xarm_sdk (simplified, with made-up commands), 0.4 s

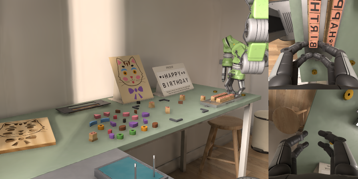R 411 -323 838, 0 0 -100, -28 96 0, 27, tips 19 -22 146, 18 22 147, -18 21 147, -18 -22 147. L 273 -108 798, 7 0 -100, 99 -13 7, 23, tips 19 19 146, 18 -20 146, -18 -8 142, -18 8 142. Base. Camera -296 1433 1170, 65 -73 -22, -75 -66 0
right.set_servo_cartesian([411.5, -322.9, 837.8, 180.0, -0.2, -163.5])
right.set_gripper_position(184)
right.move_thumb(18.8, -21.8, 146.4)
right.move_index(18.4, 21.5, 146.6)
right.move_middle(-18.4, 21.3, 146.7)
right.move_ring(-18.4, -22.0, 146.7)
left.set_servo_cartesian([273.2, -108.2, 798.5, 176.2, -0.4, 82.3])
left.set_gripper_position(156)
left.move_thumb(18.5, 18.9, 146.2)
left.move_index(18.4, -20.2, 146.0)
left.move_middle(-18.4, -7.6, 142.5)
left.move_ring(-18.4, 7.6, 142.4)
base.move(0.0, 0.0, 0.0)

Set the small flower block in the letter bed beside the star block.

right.set_servo_cartesian([425.2, -226.8, 831.0, 179.8, 1.0, -141.6])
right.move_index(18.4, 21.4, 146.7)
right.move_middle(-18.4, 21.4, 146.7)
right.move_ring(-18.4, -21.4, 146.6)
left.set_servo_cartesian([264.7, -97.1, 824.3, 176.2, -0.3, 82.3])
left.set_gripper_position(186)
left.move_thumb(18.5, 21.3, 145.7)
left.move_index(18.4, -22.2, 146.6)
left.move_middle(-18.4, -17.2, 144.6)
left.move_ring(-18.4, 17.0, 144.5)
